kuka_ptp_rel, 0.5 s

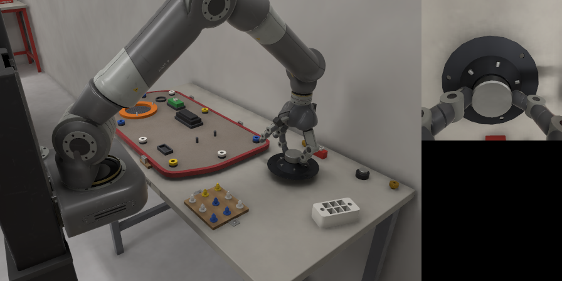R joints 25 40 26 93 -35 61 -102, 647 -51 934, 0 3 -100, -7 100 3, 48, tips 0 -37 175, 30 115 165, 0 35 178, -30 113 167. Torso joints 762. Base. Camera -54 -757 1516, 43 76 -48, 86 -51 -2

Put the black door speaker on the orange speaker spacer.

PTP_REL {A1 -4.98, A2 -8.29, A3 2.77, A4 5.79, A5 2.08, A6 2.49, A7 6.38}
GRIP(33.8)
SET_index({index_x 0.0, index_y -12.5, index_z 7.8})
SET_ring({ring_x 0.0, ring_y -4.3, ring_z 2.4})
